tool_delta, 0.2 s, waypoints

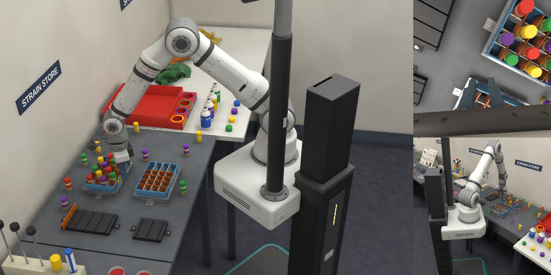R -337 1095 1366, 0 100 0, -34 0 94, 20. Base. Camera 1190, -2 57 82, 100 4 0

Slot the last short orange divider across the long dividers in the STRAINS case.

R561479500500501467500
